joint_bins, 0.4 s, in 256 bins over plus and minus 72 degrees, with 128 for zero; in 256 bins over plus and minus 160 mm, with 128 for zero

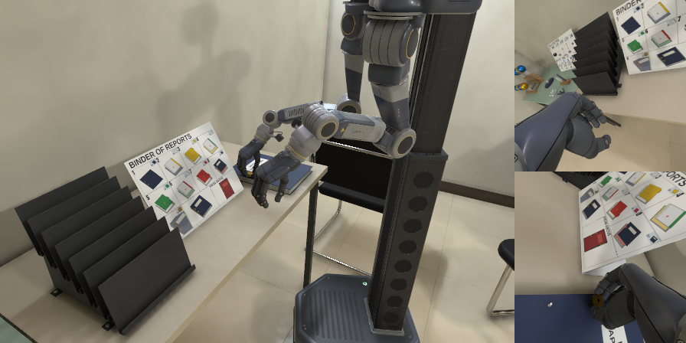R joints 56 7 -49 68 39 -49 -59, 458 -205 44, 0 0 -100, 83 56 0, 16, tips 14 31 124, 21 64 125, 4 62 125, -13 60 122, -28 61 109. L joints 55 -20 -21 126 6 -72 -22, 342 301 241, 0 0 -100, -97 -26 0, 20, tips 15 -29 124, 21 -64 126, 4 -64 125, -12 -65 122, -28 -67 109. Torso joints 759. Base. Camera 296 1095 739, 9 -88 -47, -100 -10 -1

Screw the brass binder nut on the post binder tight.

123 113 128 137 68 148 215 5 128 128 128 128 128 128 128 128 128 128 128 128 128 128 128 128 128 128 128 128 128 128 52 128 128 128 128 128 128 128 128 128 128 128 128 128 128 128 128 128 128 128
